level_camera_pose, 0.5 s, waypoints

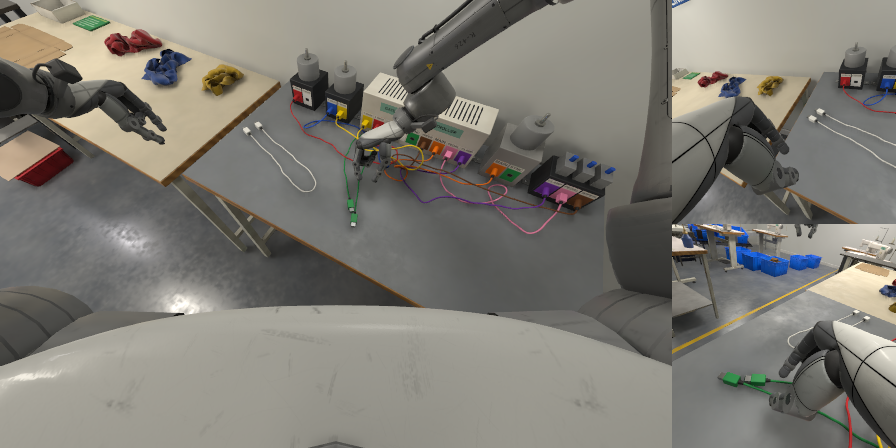R 86 483 403, -8 91 -42, -98 0 19, 12, tips 15 30 134, 17 71 136, 6 47 80, -11 44 71. L -389 340 408, 33 94 9, 26 0 -97, 11, tips 15 -31 135, 17 -70 136, 7 -47 81, -11 -43 72. Base. Head 0 62. Camera 1389, 0 88 47, 100 0 0
R522621351492591458402500519012t500500500i500500500m500500500r500500500 L403585352533594509526500403011t500500500i500500500m500500500r500500500 B500500500 E500500

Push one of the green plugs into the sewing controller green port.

R521620350491591459402500520012i499500500m501500500 L402585351533594509526500403010t499500500i499500500m500500499 B462527498 E497498
